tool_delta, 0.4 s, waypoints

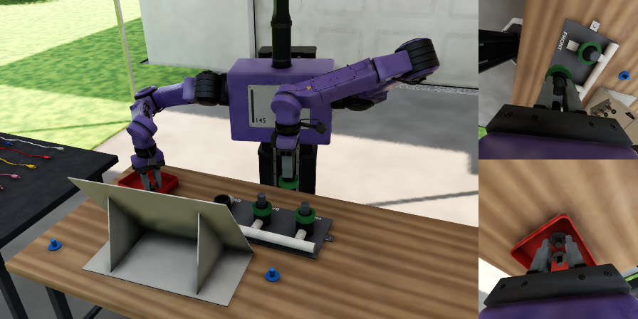R -331 764 1209, 0 100 0, -83 0 -56, 30. L 103 638 1058, 0 100 0, -25 0 -97, 23. Base. Camera 799, -3 49 87, 100 6 0

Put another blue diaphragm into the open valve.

R514497470500500512500 L500499499500500500488 B500500500
